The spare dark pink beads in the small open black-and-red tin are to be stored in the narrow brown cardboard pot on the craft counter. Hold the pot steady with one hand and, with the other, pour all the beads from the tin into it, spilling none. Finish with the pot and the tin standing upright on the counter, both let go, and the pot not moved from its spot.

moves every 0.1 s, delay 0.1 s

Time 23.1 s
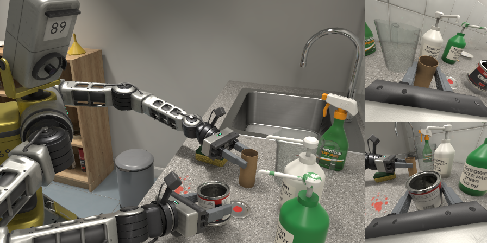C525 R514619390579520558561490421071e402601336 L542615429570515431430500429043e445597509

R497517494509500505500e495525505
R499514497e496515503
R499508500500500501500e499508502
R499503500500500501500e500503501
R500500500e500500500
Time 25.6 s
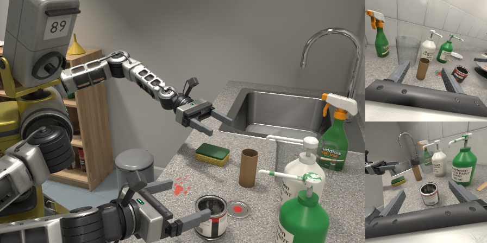C525 R499603377578519560561500421110e384602343 L523599448570516431430500429080e437576538

hold
hold
hold
hold
hold
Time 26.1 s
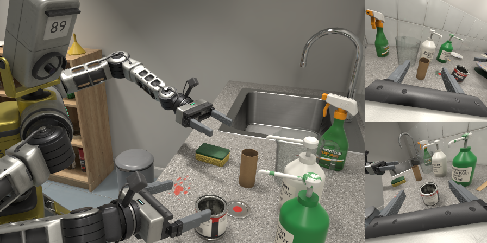C525 R499603377578519560561500421110e384602343 L523599448570515431430500429080e437577539

hold
hold
hold
hold
hold
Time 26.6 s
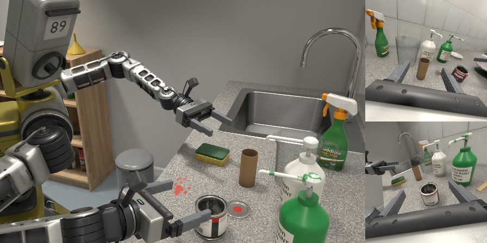C525 R499603377578519560561500421110e384602343 L523599448570515431430500429080e437577539

done
